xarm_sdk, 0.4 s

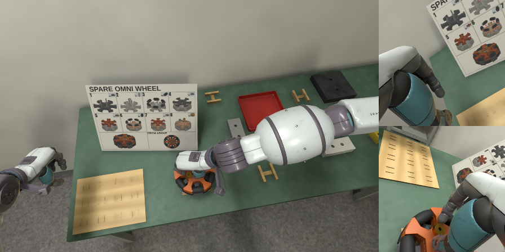R 660 73 885, 2 4 -100, 66 75 4, 13, tips 20 36 153, 25 82 155, 9 55 92. L 781 469 990, 0 0 -100, -97 24 0, 14, tips 21 -34 153, 23 -82 155, 8 -54 93. Base. Camera 397 148 1687, 48 -16 -86, -36 -93 -3
right.set_servo_cartesian([660.0, 73.0, 885.4, 177.8, -0.5, 138.5])
right.set_gripper_position(90)
right.move_thumb(20.2, 35.6, 153.4)
right.move_index(25.0, 81.7, 154.6)
right.move_middle(9.1, 55.5, 91.5)
left.set_servo_cartesian([780.5, 469.0, 989.8, -179.8, -0.2, -103.7])
left.set_gripper_position(97)
left.move_thumb(21.4, -34.1, 152.9)
left.move_index(22.9, -81.8, 154.5)
left.move_middle(8.3, -54.3, 92.9)
base.move(0.0, 0.0, 0.0)

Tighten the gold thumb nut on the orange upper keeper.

right.set_servo_cartesian([660.2, 72.9, 885.4, 177.8, -0.5, 138.5])
right.set_gripper_position(0)
right.move_thumb(5.8, 47.8, 152.7)
right.move_index(38.8, 70.1, 153.8)
right.move_middle(9.1, 55.4, 91.6)
left.set_servo_cartesian([780.6, 468.9, 989.8, -179.8, -0.2, -103.7])
left.set_gripper_position(99)
left.move_thumb(21.2, -33.9, 152.9)
left.move_index(22.6, -81.7, 154.5)
left.move_middle(8.2, -54.4, 93.1)
base.move(0.0, -0.1, 0.0)
